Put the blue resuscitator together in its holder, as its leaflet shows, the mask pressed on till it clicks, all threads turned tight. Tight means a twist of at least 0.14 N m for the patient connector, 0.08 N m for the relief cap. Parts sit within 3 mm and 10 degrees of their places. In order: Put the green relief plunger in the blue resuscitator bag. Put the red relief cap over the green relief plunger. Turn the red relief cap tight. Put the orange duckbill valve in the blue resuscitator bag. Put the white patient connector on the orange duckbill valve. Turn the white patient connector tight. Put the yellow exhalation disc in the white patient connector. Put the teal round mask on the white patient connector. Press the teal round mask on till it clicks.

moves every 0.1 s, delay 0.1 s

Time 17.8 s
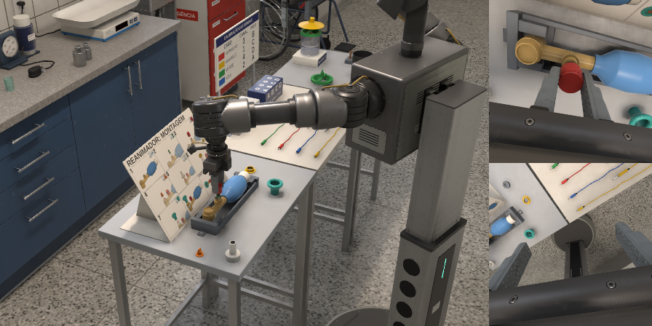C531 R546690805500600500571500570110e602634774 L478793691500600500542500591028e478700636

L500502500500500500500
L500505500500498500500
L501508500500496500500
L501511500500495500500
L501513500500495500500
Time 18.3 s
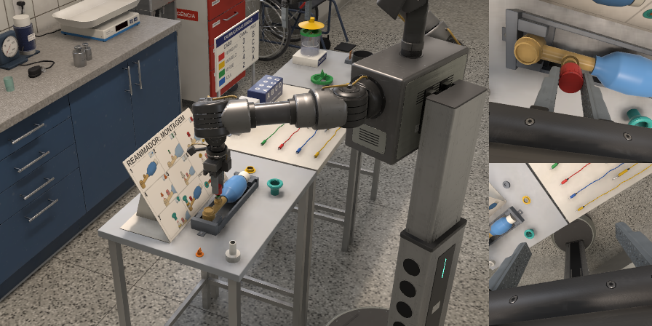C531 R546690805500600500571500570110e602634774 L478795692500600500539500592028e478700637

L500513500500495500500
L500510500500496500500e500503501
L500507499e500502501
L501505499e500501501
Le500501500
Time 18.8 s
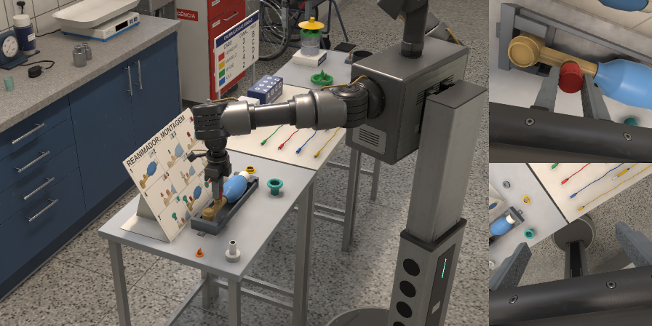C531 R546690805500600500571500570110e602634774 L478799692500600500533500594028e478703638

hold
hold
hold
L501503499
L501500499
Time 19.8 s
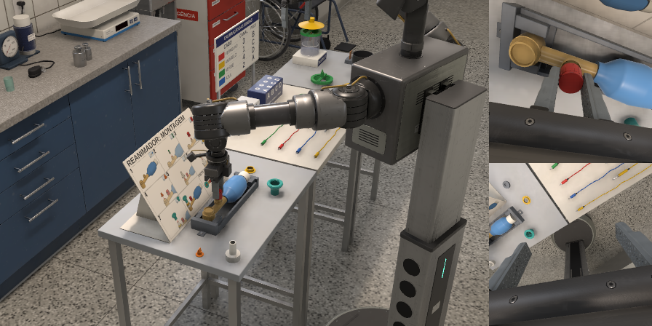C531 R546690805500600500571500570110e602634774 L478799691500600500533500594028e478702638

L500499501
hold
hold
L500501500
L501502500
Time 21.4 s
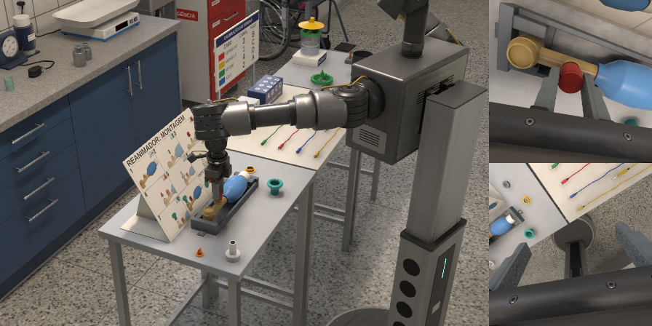C531 R546690805500600500571500570110e602634774 L478800692500600500533500594028e478703638

L500502500500565500500e499493504
L500502500499567500500
L500502500499568501500
L500502500500568501500
L500502500500568500500e500494503
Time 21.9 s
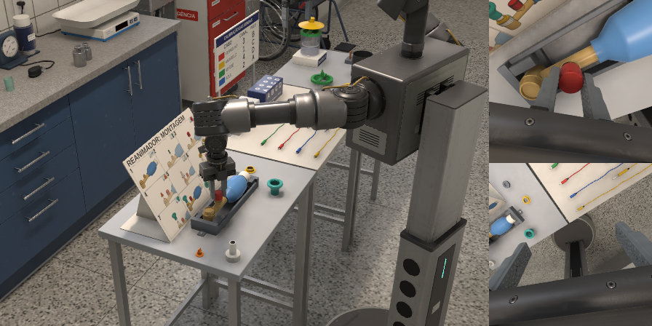C531 R546690805500600500571500570110e602635773 L478800691500600500596500529028e478701639

L500501500500568500500
L500501500499568500500
L500501500499567500500e500493507
L500501500500567500500
L500501500500568500500e501499501
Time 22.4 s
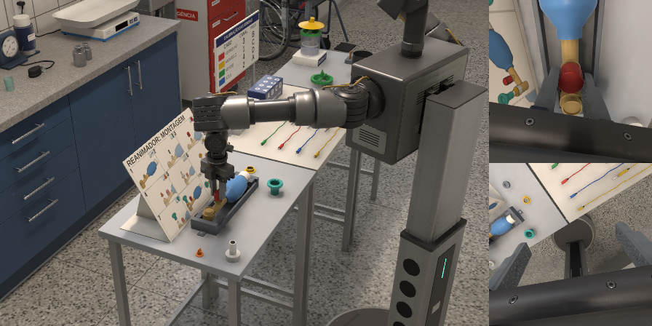C531 R546690805500600500571500570110e602634774 L478801692500600500568500427028e477698641

L501501500500567500500
L500501500500567500500
L500501499500567500500e500502501
L500501499500567500500
L500501499500567500500
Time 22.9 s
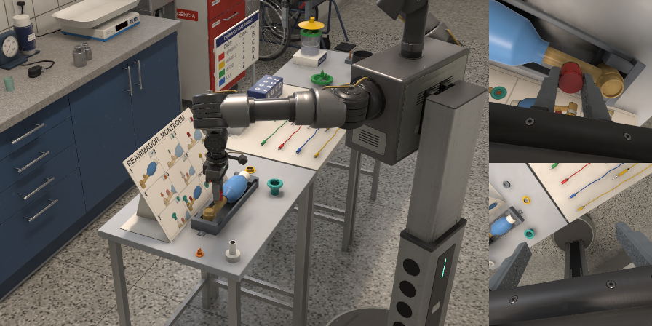C531 R546690805500600500571500570110e602635773 L478801692500600500465500406028e477697641

L500501500500567500500
L500501500500567500500e500503500
Re501499502 L500501500500567500500
L500501499500567500500
L500500499500568500500e501502499
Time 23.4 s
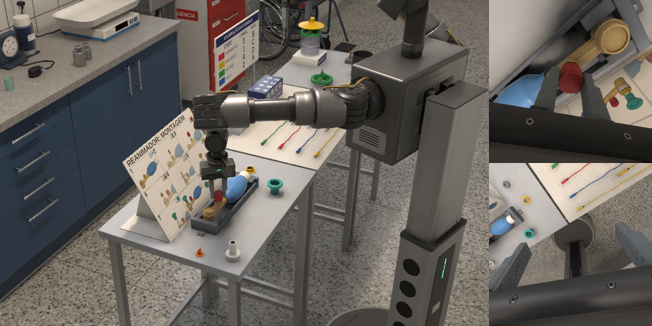C531 R546690805500600500571500570110e602635773 L478801692500600500401500490028e477698641

L500500500500567500500
L500500500500567500500
L500500500500567500500
L500500500500562500500
L500500500500542500500
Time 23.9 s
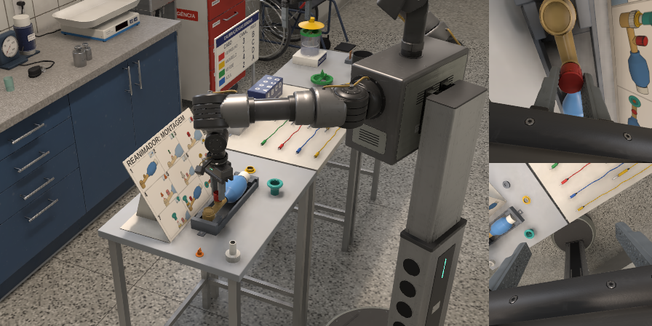C531 R546690805500600500571500570110e602634774 L478801691500600500447500585028e477697641

L500500501500519500500
hold
hold
L500500500
L500500500500500500511
hold
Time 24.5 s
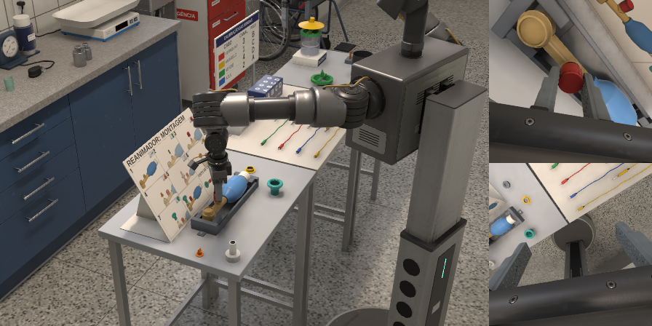C531 R546690805500600500571500570110e602634774 L478801692500600500482500598028e477696642

hold
hold
L500500500500487500500
L500500500500463500500e500501499
L500500500500443500500
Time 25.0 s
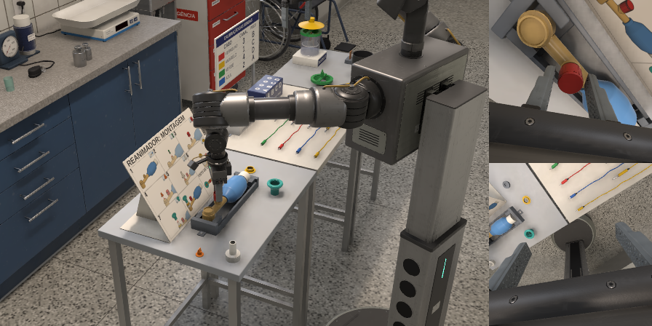C531 R546690805500600500571500570110e602634774 L478801692500600500478500598039e477697642

L501500500500435500500
L501500500500433500500
L500499500500433500500e500505497
L500500499500432500500
L500499500500432500500
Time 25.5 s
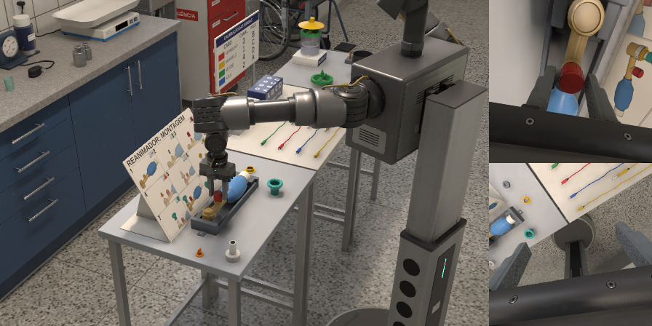C531 R546690805500600500571500570110e602634774 L478801692500600500405500532039e478699640

L500500500500432500500
L500500500500433500500e500504499
L500500500500433500500
L500500500500433500500
L500500500500433500500
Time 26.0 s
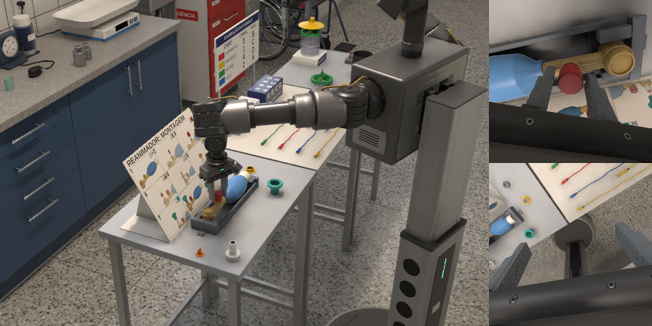C531 R546690805500600500571500570110e602634773 L478801692500600500430500429039e478702639

L500500500499433500500
L500500500499433500500e500503501
L500500500500433500500
L500499500500433500500
L501499500500433500500
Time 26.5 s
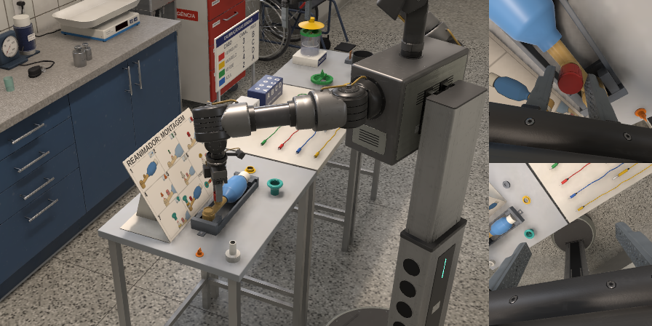C531 R546690805500600500571500570110e602635773 L478801692500600500533500406039e478704638

L501500500500433500500
L500500500500433500500e501505498
L500500500500433500500
L500500500500433500500
L501501500500433500500e500503501
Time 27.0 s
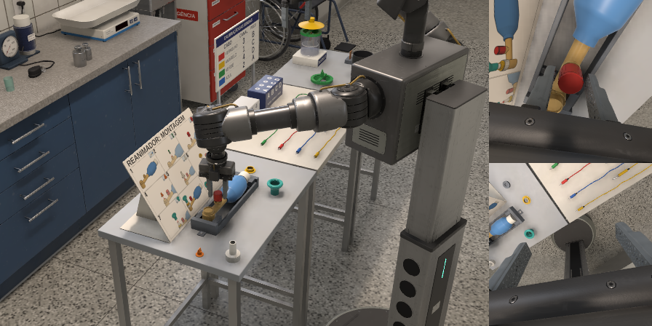C531 R546690805500600500571500570110e602634774 L478801692500600500599500488039e479707636

L500500500500433500500
L500499500500433500500
L500499500500433500500
L500500500500446500484
L501500500500470500500
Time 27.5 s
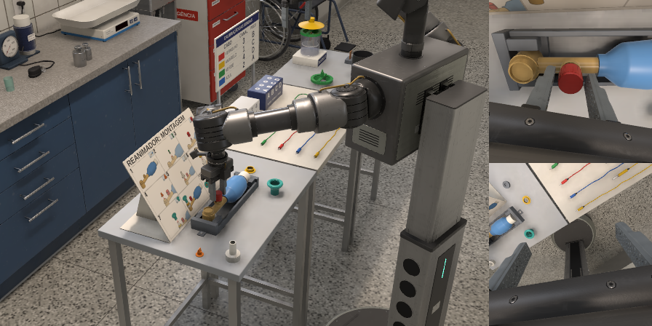C531 R546690805500600500571500570110e602635773 L478801691500600500554500584039e479710636

L501500500
hold
L500500501500514500500
L500500500500537500500e499494502
L500500500500557500500
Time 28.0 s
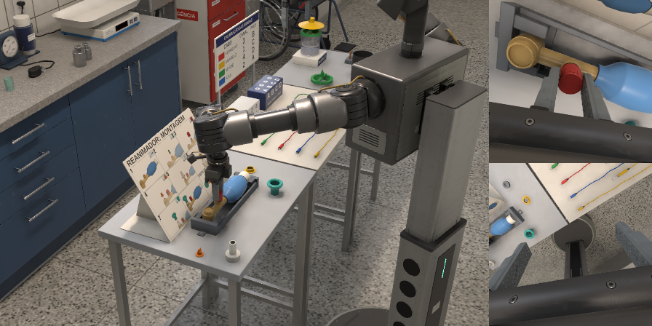C531 R546690805500600500571500570110e602635773 L478801692500600500535500594028e479710636

L500500500500566500500
L500500500500567500500
L500500500500567500500
L500500500500567500500e499494503
L500500500500567500500
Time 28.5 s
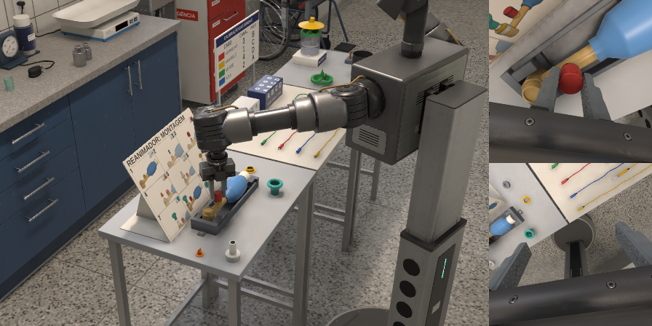C531 R546690805500600500571500570110e602634773 L478801692500600500598500519028e479708636

L500500500500567500500
L501500500500568500500
L501500500500567500500e499493504
L501500500500567500500
L500500500500567500500
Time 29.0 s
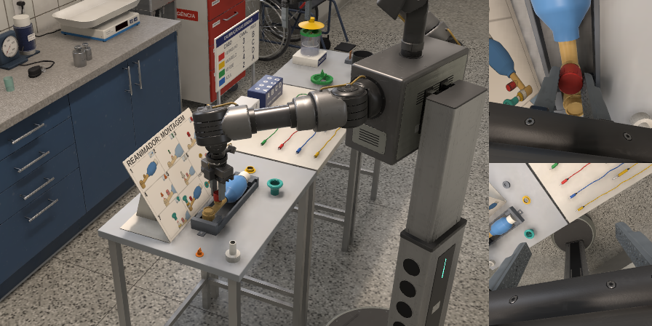C531 R546690805500600500571500570110e602634774 L478801692500600500560500420028e478706637

L500500500500568500500
L500500500500567500500
L500500500500567501500e499493503
L500500500500567501500
L500500500500568500500
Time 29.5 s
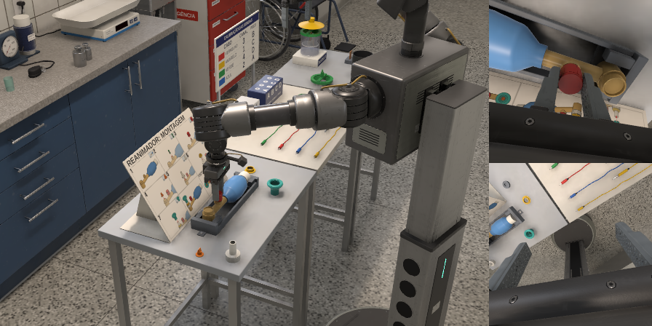C531 R546690805500600500571500570110e602634774 L478801692500600500456500410028e478703638

L500500500500567500500e499492505
L500500500500567500500
L500500500500567500500
L500500500500567500500
L501500500500567500500
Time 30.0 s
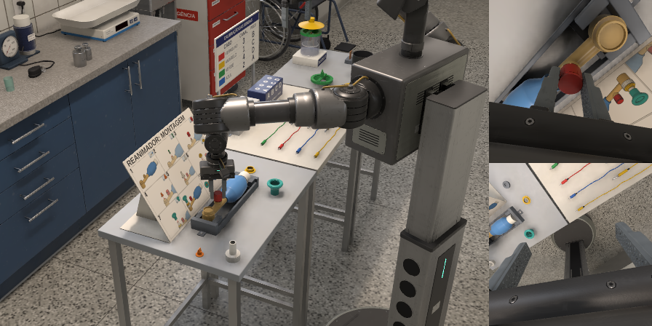C531 R546690805500600500571500570110e602634773 L478801692500600500400500501028e478700640

L501500500500567500500
L501500500500567500500e500492505
L500500500500568500500
L500500500500554500500
L500500500500531499500
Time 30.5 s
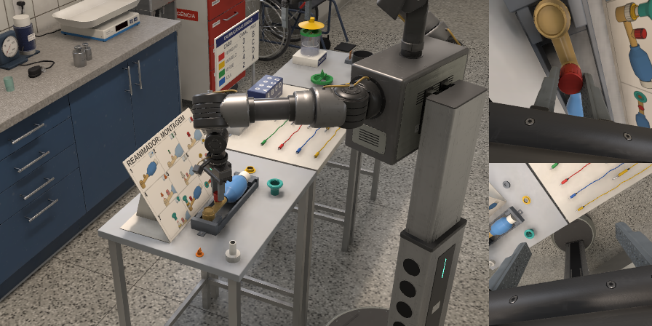C531 R546690805500600500571500570110e602634774 L478801692500600500456500590028e477697642

hold
hold
hold
L500500500500500500511
hold
hold
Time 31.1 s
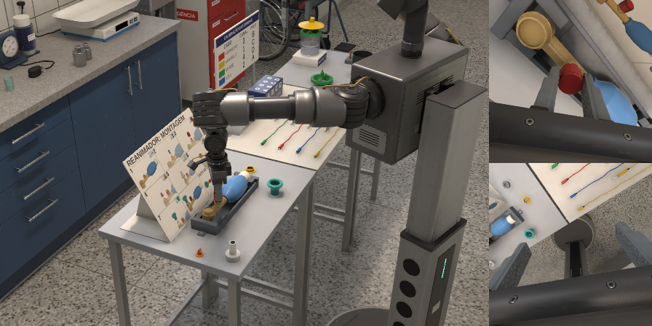C531 R546690805500600500571500570110e602634774 L478801692500600500482500598028e477696642

hold
L500500500501486500500
L501500500500463500500
L501500500500443500500e500505497
L501500500500435500500
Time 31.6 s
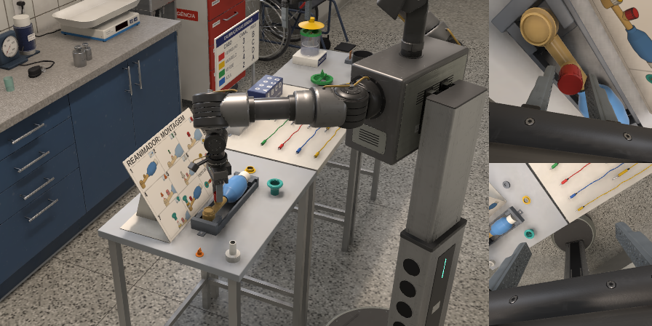C531 R546690805500600500571500570110e602634774 L478801692500600500463500593039e477697641

L500499500500433501500
L501500500500433500500
L501500500500433500500e500505498
L500500500500433500500
L500499500500433500500
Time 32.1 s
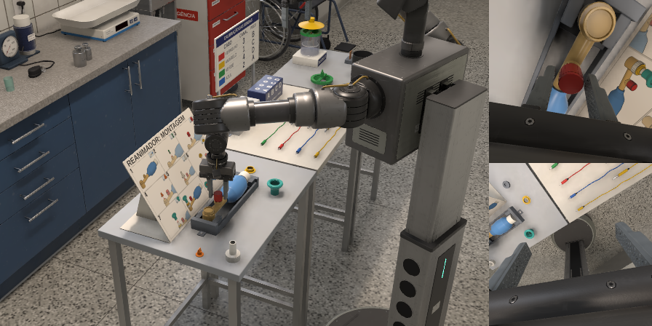C531 R546690805500600500571500570110e602634774 L478801692500600500400500510039e478700640

L500500500500432500500
L500500500500433500500e500504499
L501500500500434500500
L501499500500433500500
L501499500500432500500
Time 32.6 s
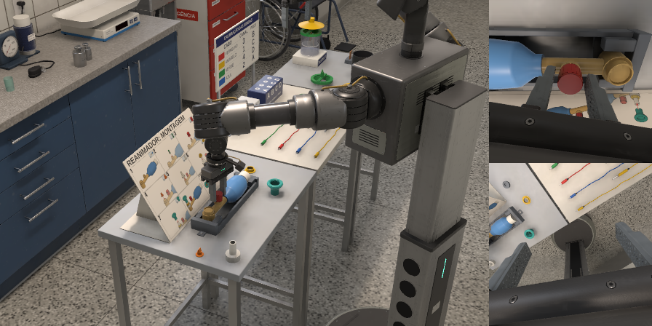C531 R546690805500600500571500570110e602635773 L478801692500600500447500415039e478702639

L500500500500433500500
L500500500500433500500e501506498
L500500500500434500500
L500500500500433500500
L500500500500432500500e500503501
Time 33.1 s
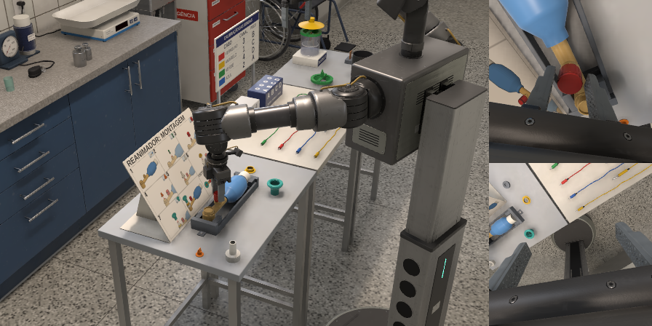C531 R546690805500600500571500570110e602634774 L478801692500600500553501415039e478706637

L500500500500432500500
L501500500500432500500
L501500500500433499500
L500500500500433500500
L500500500500433500500e501504499
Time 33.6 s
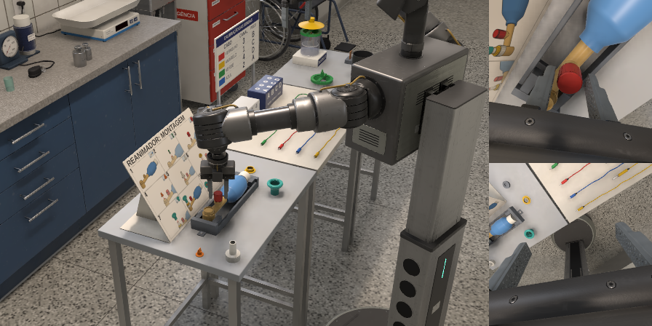C531 R546690805500600500571500570110e602635773 L478801692500600500599500511039e479708636

L500500500500434500500
L500499501500433500500
L501500500500447500484
L501500500500469500500
hold
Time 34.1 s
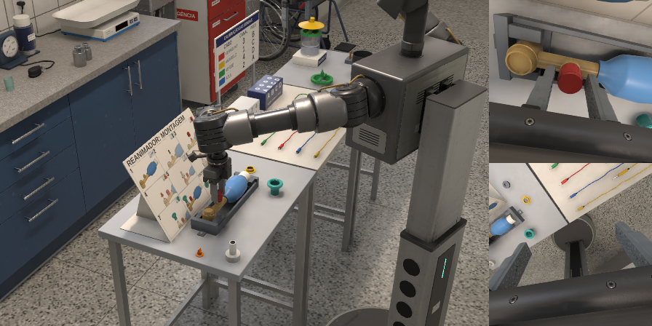C531 R546690805500600500571500570110e602634774 L478801692500600500538500592037e479711636

hold
L500500500500514500500e499496501
L500500500500538500500
L500500500500558500500
L500500500500566500500
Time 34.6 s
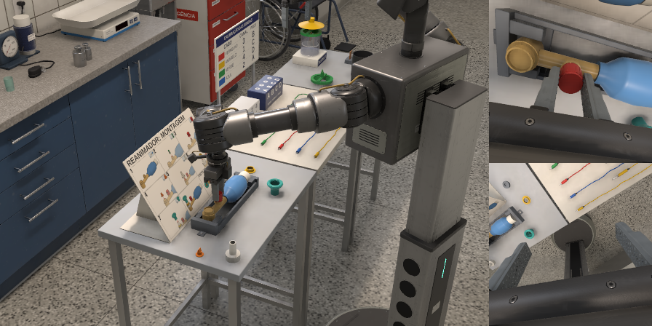C531 R546690805500600500571500570110e602634774 L478801692500600500548500588028e479710636

L500500500500567500500e499494502
L500500500500567500500
L501500500500567500500
L501500500500566500500
L500500500500567500500e499494503
